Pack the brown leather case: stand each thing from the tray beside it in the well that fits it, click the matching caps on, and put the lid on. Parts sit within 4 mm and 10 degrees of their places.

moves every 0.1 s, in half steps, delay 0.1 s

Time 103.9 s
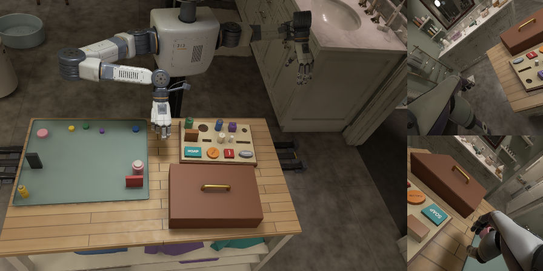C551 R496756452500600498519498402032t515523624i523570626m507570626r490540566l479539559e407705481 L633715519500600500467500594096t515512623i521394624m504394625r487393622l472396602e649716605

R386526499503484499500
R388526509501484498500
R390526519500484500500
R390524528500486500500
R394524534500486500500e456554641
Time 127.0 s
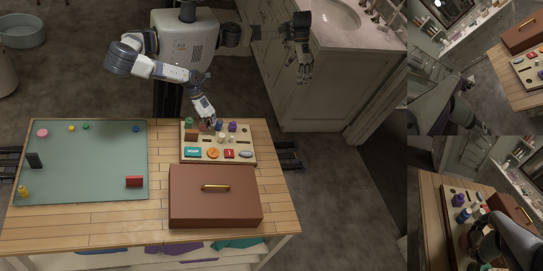C551 R543771484501600499575499434039t516520624i523574626m506574625r490543556l478542551e456683469 L633715519500600500467500594096t515512623i521394624m504394625r487393622l472396602e649716604

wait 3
Rt500508499i500496499m500496499
R500498500t499500500i500499500m500499500
R500496500t500498500i500502500m500502500
R500494500t500496500i500504500m500504500
R500484500t500494500i500508500m500507500r500499502l500499501
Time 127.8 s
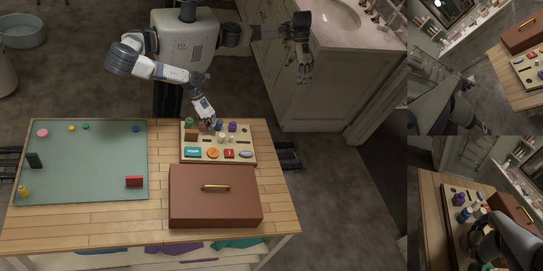C551 R543771484501600500575499434042t516517624i523575626m506575626r490543556l478542551e457684469 L633715519500600500467500594096t515512623i521394624m504394625r487393622l472396602e649716604

R498470499i500506500r500500504l501497503
R496446498t500497500i500503500r500499503l500499504
R489426495t499507500i500495500m500495500r500498508l501499508e463450533
R467430481500506500500t499507500i500490500
R441448466500510500500i500495500l501499504
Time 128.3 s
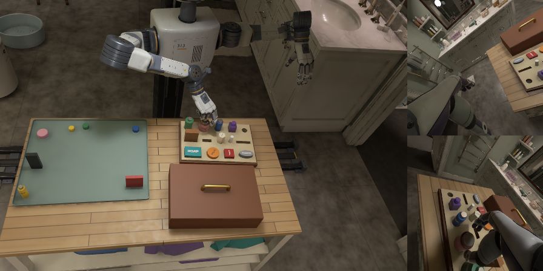C551 R542761483501600499575499434052t515513624i523580626m506580626r490541561l478540555e452677473 L633715519500600500467500594096t515512623i521394624m504394625r487393622l472396602e649716604

R419466452502514501500t500504500i500495500m500495500
R406476446502518501500t500501500m500499500e389508534
R402486442499518502500t501506499i500495499m500496499r500500499l500500499e390518537
R401492444499518502500t500501500i500498500r500500501l500501500e391532539
R401498444499518502500t501507499i500496499m500495499r500500499l500500499e391558535
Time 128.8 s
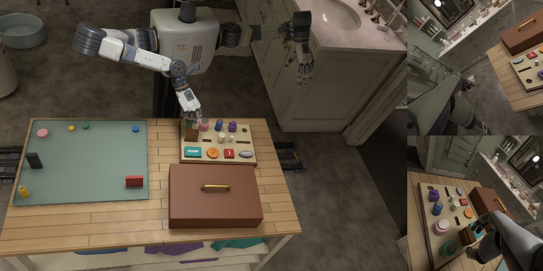C551 R522752472501600499567499425037t515521624i523572626m506574625r490540565l479539559e426677481 L633715519500600500467500594096t515512623i521394624m504394625r487393622l472396602e649716604

R400502441500518500500t500501500i500499500m500499500r500500501l501500500e394574537
R400506441502518501500t500499500i500502500m501501500e405582537
R400508441501518503500l500500501e414584542
R401508444499520502500e427574548
R402506442499518502500e436570551
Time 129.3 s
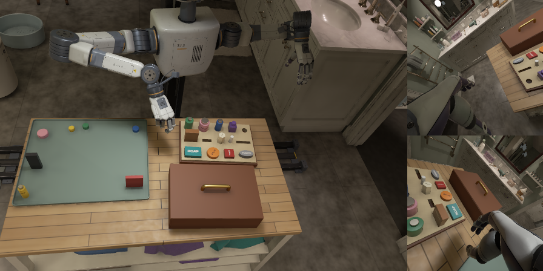C551 R496753457501600500554499416033t515523624i523571625m506571625r490540566l479539559e400695491 L633715519500600500467500594096t515512623i521394624m504394625r487393622l472396602e649716605

R402506442500518500500
R400508441500518500500
R400506441499518502500
R399506443499518502500
R401506444500520500500
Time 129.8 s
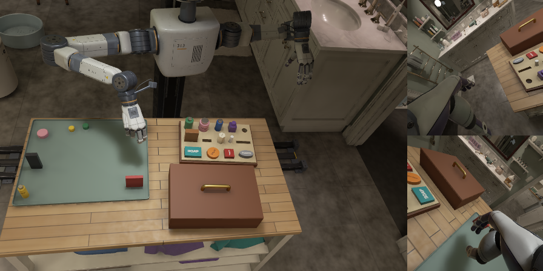C551 R471754443501600500540499408035t515522624i523572625m507572625r490540566l478539560e387711504 L633715519500600500467500594096t515512623i521394624m504394625r487393622l472396602e649716604

R402506442500520500500
R402506442499518502500
R400506441499518502500
R400506441499518502500
R402506442500518500500
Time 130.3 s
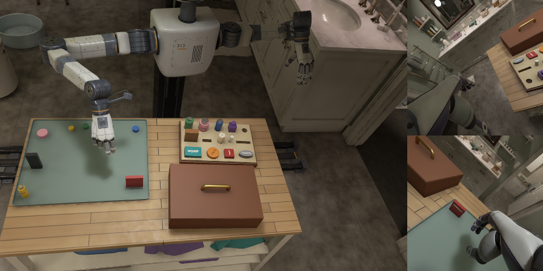C551 R446756428501600500525500403035t515522624i523572625m507572625r490540566l478539560e383718512 L633715519500600500467500594096t515512623i521394624m504394625r487393622l472396602e649716604

R403508444500518500500
R402506442499518502500
R400506441499518502500
R400504441499518502500
R400506441500520500500
